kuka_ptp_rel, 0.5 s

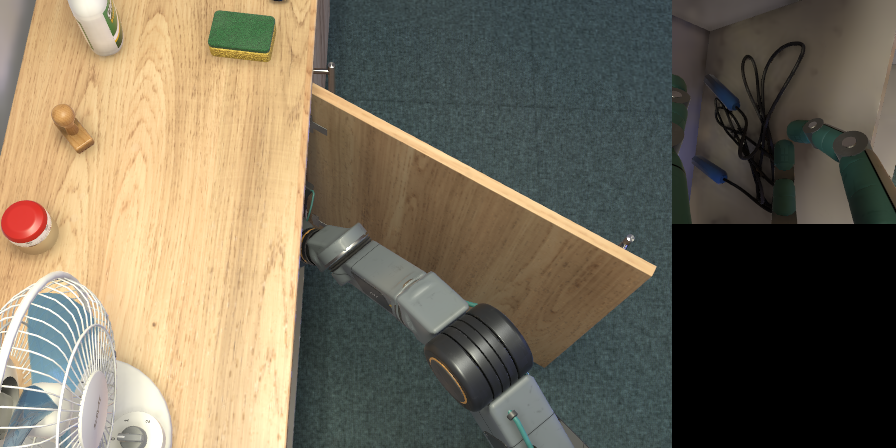R joints 5 50 84 86 18 70, 813 2 464, 71 21 -67, -64 -19 -75, 60, tips 0 -90 144, 10 6 147, -10 6 146. Torso joints 35. Camera 341 237 1779, 28 -25 -93, -67 -74 0

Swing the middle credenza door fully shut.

PTP_REL {A1 0.83, A2 -1.97, A3 2.67, A4 -0.54, A5 0.88, A6 -0.93}
GRIP(60.3)
